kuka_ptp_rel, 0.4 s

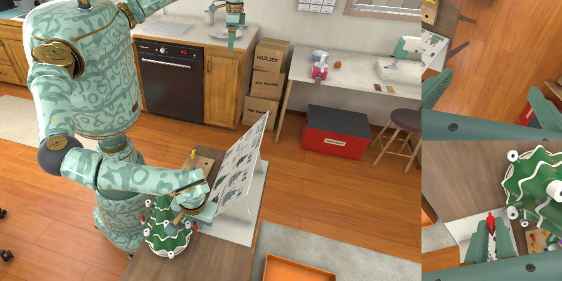R joints 67 61 -73 69 116 -91 -45, 498 -458 156, 3 16 -99, -98 22 0, 12. L joints 119 37 -103 81 149 -118 83, 517 230 429, 0 0 -100, 0 100 0, 110. Torso joints 412. Base. Camera 585 -862 824, -10 75 -65, 99 15 2

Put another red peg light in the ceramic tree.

R: PTP_REL {A1 -9.10, A2 1.66, A3 5.75, A4 -14.68, A5 14.15, A6 -3.75, A7 -35.24}
R: GRIP(8.9)
